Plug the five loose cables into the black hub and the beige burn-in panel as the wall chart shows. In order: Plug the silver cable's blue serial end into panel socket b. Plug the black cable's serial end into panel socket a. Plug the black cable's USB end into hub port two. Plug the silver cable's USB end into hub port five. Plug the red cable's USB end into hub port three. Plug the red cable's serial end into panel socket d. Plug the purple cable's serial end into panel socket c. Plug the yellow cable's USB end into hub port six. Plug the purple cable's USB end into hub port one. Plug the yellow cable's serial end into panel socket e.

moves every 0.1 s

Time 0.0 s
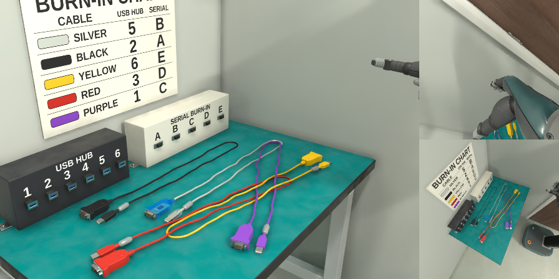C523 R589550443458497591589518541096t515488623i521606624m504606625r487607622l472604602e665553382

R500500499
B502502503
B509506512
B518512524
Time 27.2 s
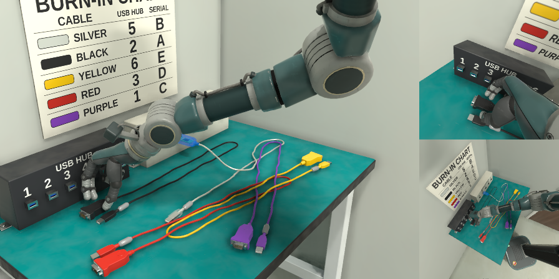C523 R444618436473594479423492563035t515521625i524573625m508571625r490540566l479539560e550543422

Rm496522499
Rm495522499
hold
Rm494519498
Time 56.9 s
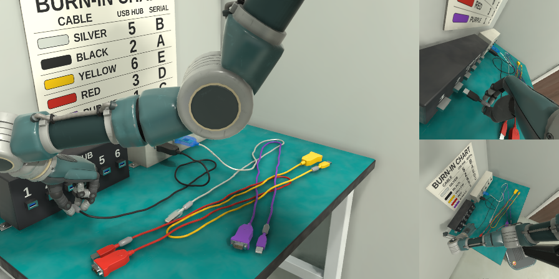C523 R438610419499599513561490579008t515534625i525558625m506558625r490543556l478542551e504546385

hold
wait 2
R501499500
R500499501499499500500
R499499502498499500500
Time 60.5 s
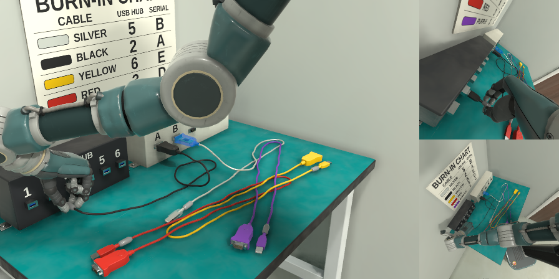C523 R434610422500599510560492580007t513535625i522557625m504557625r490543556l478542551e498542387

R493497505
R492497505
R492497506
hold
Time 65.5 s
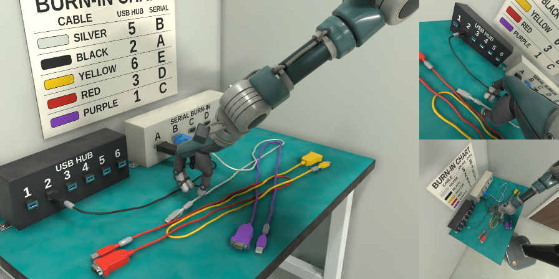C523 R492614441499600499420500560019t515530624i523564625m506564625r490540566l479539559e579516441

R488513496t500506498m500498499r500500499e486511499
R492512497t500501500i500499500m500499500r501500500e489509499
R497512498t500504499i500499500m500498500r500500499
R500511499t501508498i499496499m500496499r500500497l500500498
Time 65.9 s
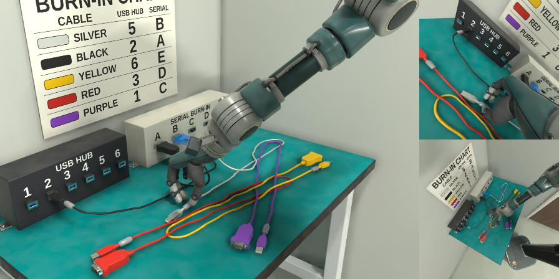C523 R489619440499600499419500559015t515533624i523563625m506562625r490540566l479539559e575521440

R501509499t500498500i500500501m500501500r499500500l500499500
R500506499i500501501m500502501r500500501l500500501
Rt499493502i501502501r500500502
Rt500497501
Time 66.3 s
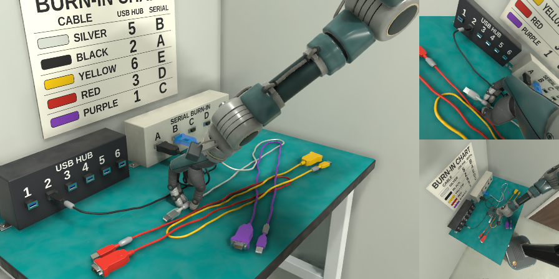C523 R489622440499600499419499559015t515531624i523562626m506562625r490540566l479539560e575523438

R501502499i501502500
hold
hold
Rm500501500
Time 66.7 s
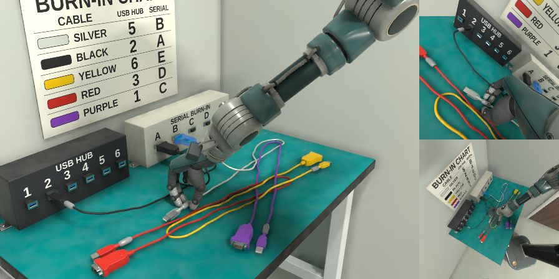C523 R489622440499600499419500559016t515532624i524563625m506563625r490540566l479539560e575523438

Rt500499501m500499500
Rt500503500i500495500m500496500
Rt500504500
R501501500t500505500i500494500m500495500
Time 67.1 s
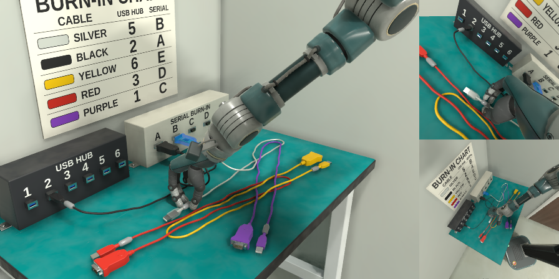C523 R489622440499600499419500559012t515533624i524560626m506559625r490540566l479539560e575522439

Rt500501500i499499500m500495500
Rt500503499i499498499m500499499
Rt501510497i499495498m500497498r500500498l500500498
Rt501517494i499492497m499495497r500500497
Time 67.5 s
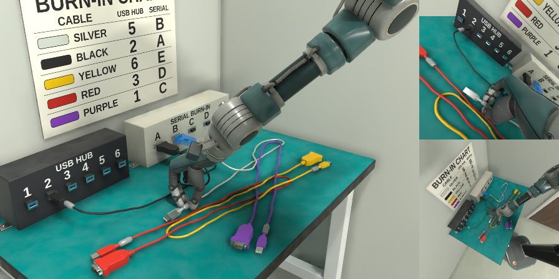C523 R490622440499600499419500559010t515533624i524558625m507558625r490540565l479539559e575522439

Rt501519494i499492497m499494497r500500497l501500497
Ri498492497m499493497r500500497
Rr500500497l501501498
Rr500500497l500500498
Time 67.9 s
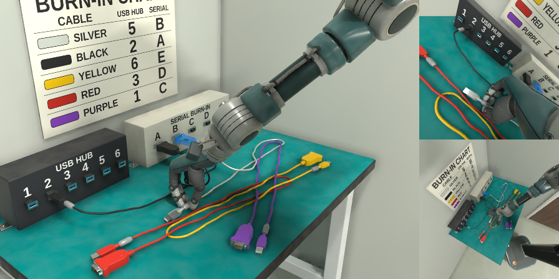C523 R490622440499600499419500559009t515534624i523558625m506558625r490540561l479540556e575522439

R500497500r500500497l500500498
R500492500
R498484499501503500500t502516494i499491497r500501497l500501498
R496478498500508501500
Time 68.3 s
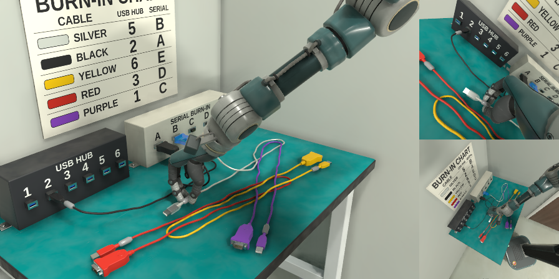C523 R489617440499600499421499561008t514535624i524558625m506558625r490540558l479540553e575521440

R493475499500515501500
R490476499500522501500r500501499l500501498e499510492
R487477499500527502500e494518487
R486479500500528502500e491523483
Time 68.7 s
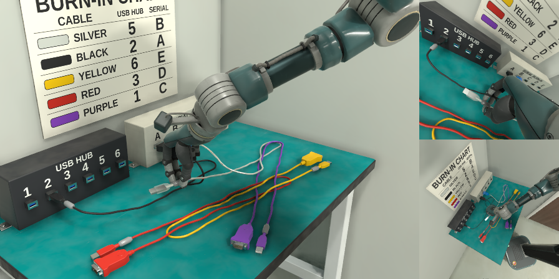C523 R485607440496600500445498584008t514535624i524558625m506558625r490541557l478542551e576524436

R485485500500527501500i498492497r499501499
R485493500500527501500
R485498501500528502500
R485500500500528502500
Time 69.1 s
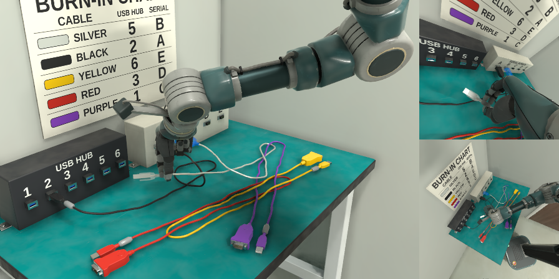C523 R479604441494600501478498597008t514535624i523558625m506558625r490542556l478542551e569537426

R485501500500528501500e468525476
R485501500500527501500
R485501500500527501500
R485501500500528502500
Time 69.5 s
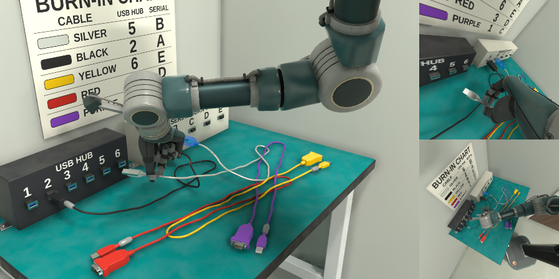C523 R471605441493600503523499597008t514535624i523558625m506558625r490542556l478542551e555547415

R485502501500527502500
R484505501500526501500
R482510503500524501500
R480515505500520501500
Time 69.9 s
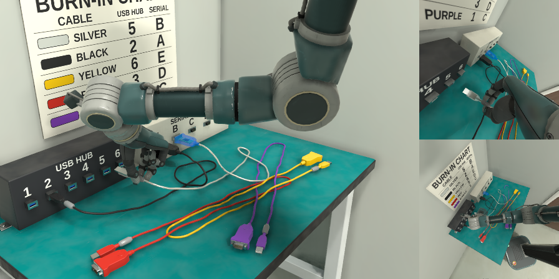C523 R464608443492600506557500582008t514535624i523558625m506558625r490542556l478542551e537551406

R483513506500513501500
R489506506501506501500
R496501503
R500499501500500500500
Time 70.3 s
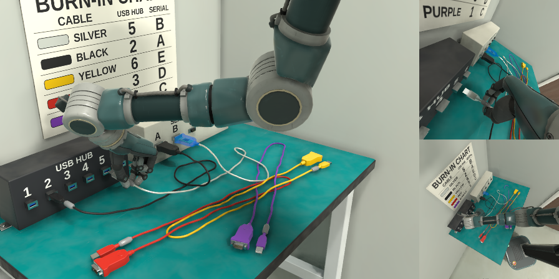C523 R459611445492599507563500577008t514535624i523558625m506558625r490542556l478542551e528550404

R501499499500500500500
R500499499
hold
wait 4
R502499499
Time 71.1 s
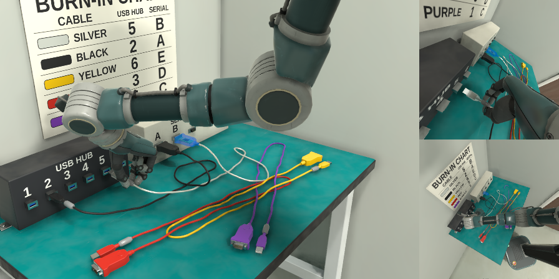C523 R459611445492599507563500577008t514535624i523558625m506558625r490542556l478542551e527550404

R503499499t501516494m500492496r500501500
hold
hold
hold
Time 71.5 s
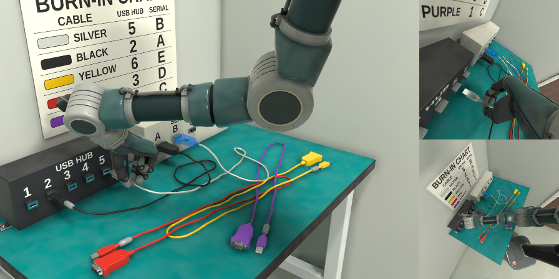C523 R460611445492599507563500577008t514534624i523558625m506558625r490543556l478542551e528550404

R500499501497499502500e502498506
R500499502493499504500
R500498504488498507500
R500499504485497509500
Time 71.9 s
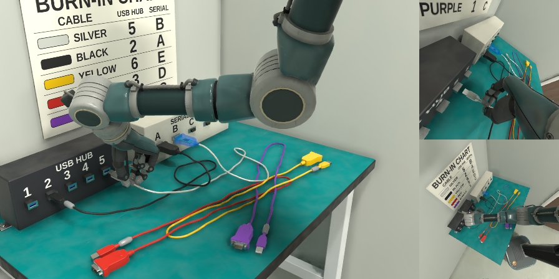C523 R459611445489599500562507578008t514535624i523558625m506558625r490543556l478542551e530550406

R501499504487497508500
R501499502490498506500
R500499501495499504500
hold
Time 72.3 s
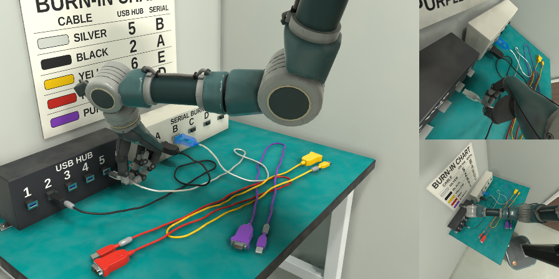C523 R459611446478596482558528577008t514535624i523558625m506558625r490543556l478542551e533550408

hold
R500499500500500500500
hold
hold
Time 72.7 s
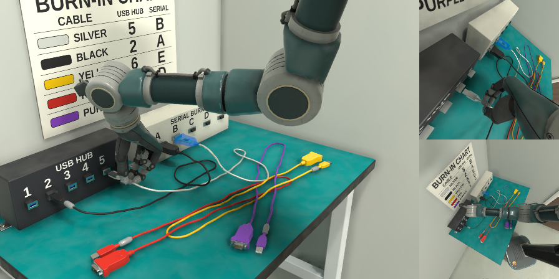C523 R458611447478596482558528577008t514535624i523558625m506558625r490543556l478542551e533550408

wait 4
R502500499501500499500
R501500500
R500499501
R499498501
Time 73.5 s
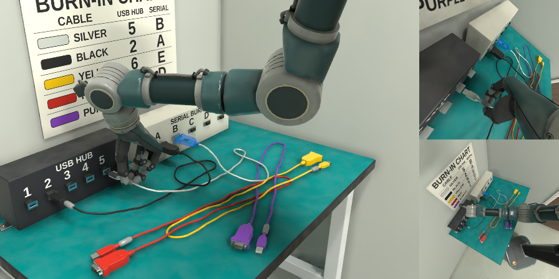C523 R458611447479596482558527577008t514535624i523558625m506558625r490543556l478542551e533550408

R499499501
R499499501t503516495i499493498m499491496
R498499501
R498499501
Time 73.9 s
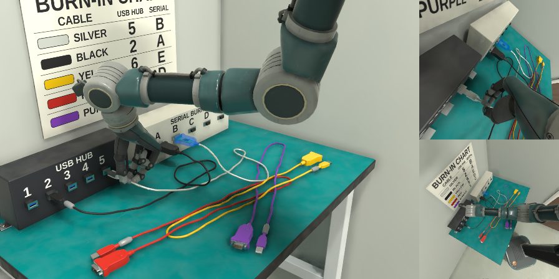C523 R457611448479596482558527577008t514534624i524558625m506558625r490543556l478542551e532549409

R497499501
R498499501
hold
hold
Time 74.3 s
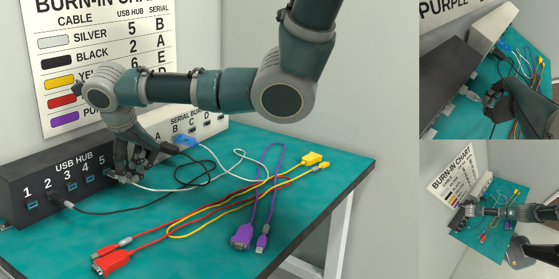C523 R457611448479596482558527577008t514534624i524558625m505558625r490543556l478542551e531549409

R497498501500501500500t504524491i498489496m500488494
R495496502499501499500t505529487i498486494m500486492
R494496503t505529487m500485492
R494497504t505529487
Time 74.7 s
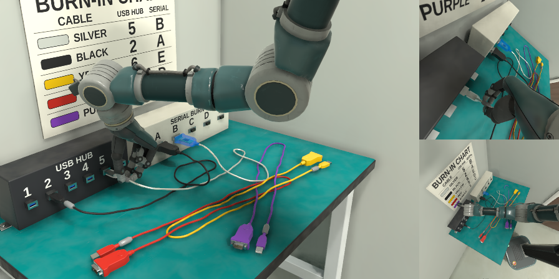C523 R456611449481596481559527576007t513535624i524557625m507558625r490543556l478542551e528548409

R493497504
R491497505
R490497505
R491498504
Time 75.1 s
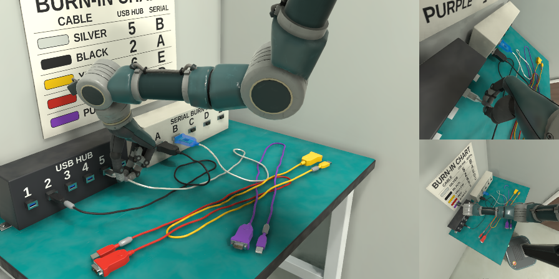C523 R455611450482596481559527576007t513535624i525557625m508558624r490543556l478542551e527548410

Rt507530487m497485492
hold
Rt506530486i496485494m498486493
R493497503
Rt505523491i498489496m500489495
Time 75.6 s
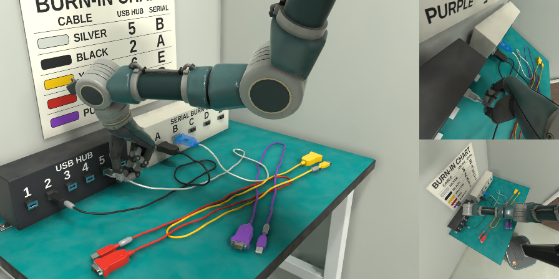C523 R455611450481596481559527576007t512535624i523557625m506558625r490543556l478542551e526548410

R496497501t502508498i500496499m499496499
R499498499t501499500i501500500m499500500
R500498498t501499500i501501500m499501500
R501499497t501499499i501502499m500502499
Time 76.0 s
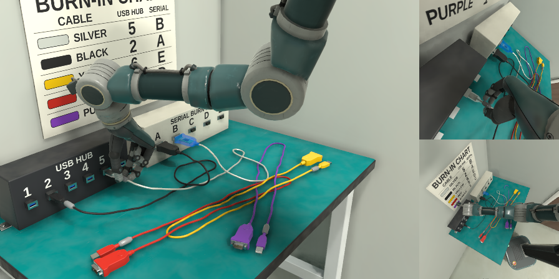C523 R454611450481596481559527576011t511533624i524559626m506559625r490543556l478542551e527548410

R502498496500500500500t501498499i500502499m500502499
Rt501494500i500505500m500506500r500499501l500499501
R503496497t502493501i500509500m500508500r500498504
R504493497t502495501i499507500m501506500r500499503l501498505
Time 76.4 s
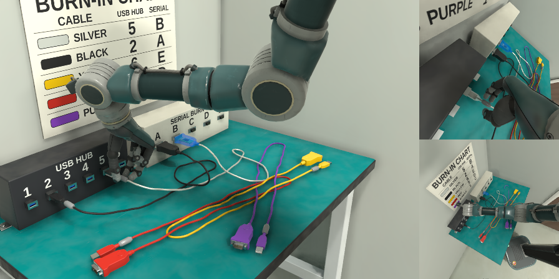C523 R455610449481596481559527576022t513528624i525565625m506565625r490542558l478541552e528548410

R506486495i499503500m501502500r500499507l501499504
R509481492501498501500t501499500l501498503e514502503
R510483485505492504500r500499505l501499503e525504502
R511490480508486506500r500500502
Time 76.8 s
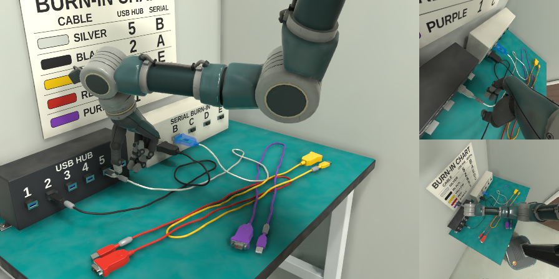C523 R458604446479596483555526580027t514526624i524568625m507568625r490540565l479538557e535549410

R510495475511481508500
R510498474513478509500r500500501l500500501
R510500473513477510500l500500501
R510501473513477510500
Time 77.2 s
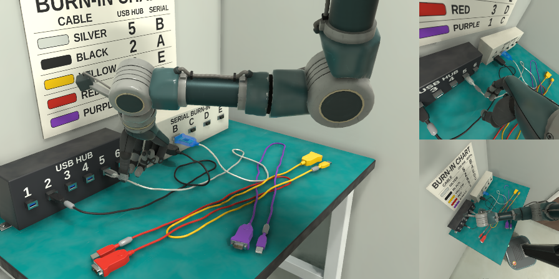C523 R462602436471595493525515596027t515526624i524568625m507568625r490540566l479538559e553550408

R509501473513477509500l500501501e540491505
R509502473512477507500e534489509
R508504475509477501500
R507507476506477493500
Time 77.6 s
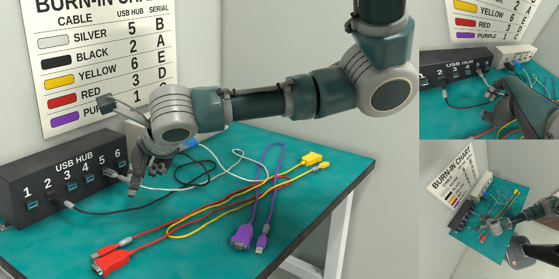C523 R465603425465593497491500600027t515526624i524568625m507568625r490540566l479539559e567546411

R505509476506477488500
R505511476506477486500
R505511476505477485500e490493518
R505510477505478485500e487493517
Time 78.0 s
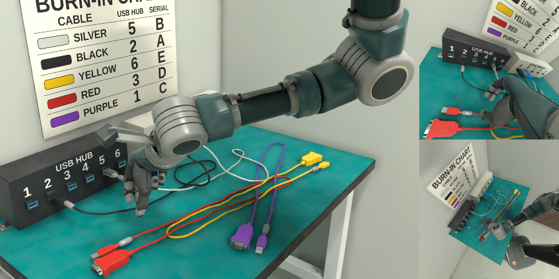C523 R468608415484599497458497591027t515526624i524568625m507568625r490540566l479539559e565544417

R504508481504481488500
R503506486503486491500
R502504492501493495500
hold
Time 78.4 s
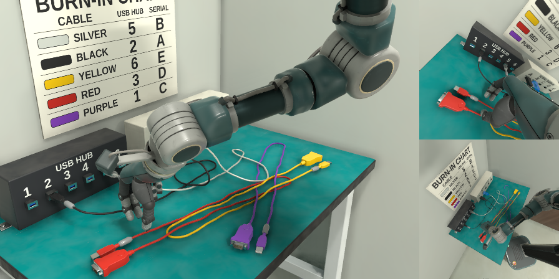C523 R470611409499600500440499580027t515526624i524568625m507568625r490540566l479539559e561543420

hold
hold
R501499499
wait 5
R500500499
hold
hold
hold
R496503499500499500500m500501500
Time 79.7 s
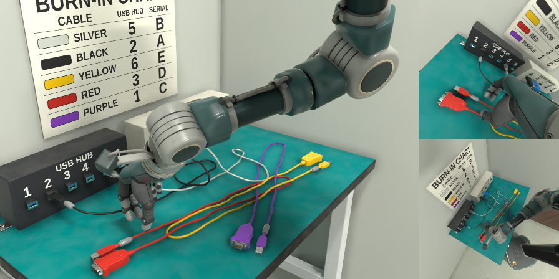C523 R469611409499600499440500580027t515526624i524568625m507568625r490540566l479539559e561543420

R492506499t501508498i500497499m499497499r500500499l500500499
R487510499500498500500t500502500i500499500m500499500r500500499l501500500
R485513499500497500500t501505499i500498500m500498500
R487513499t501514496i499493498m500494498r500500498l500500498
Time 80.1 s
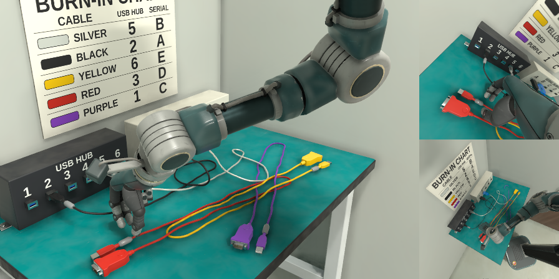C523 R464615409499600499437500578022t515530623i524566625m506566625r490540566l479539559e557544419

R492512499t500499500i500501500m500500501r500500501l500500501
R498511499t500506499i500497500m500496500r500500499l500500499
R500510499t499492503i501503502m500502502r500500501l500500501
R501508500t500500501i500499500m500498499
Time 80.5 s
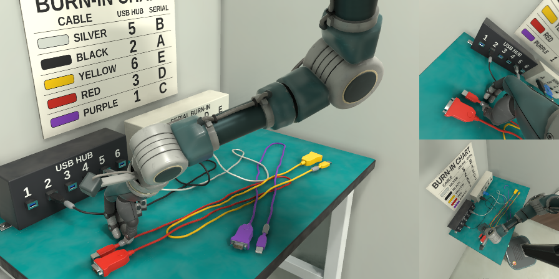C523 R462620409499600499437500578013t515535623i524564625m506563625r490540565l479539559e554546417

R501506500t500493502i500501501m500502501
Ri500501500
hold
R501502499m500502500
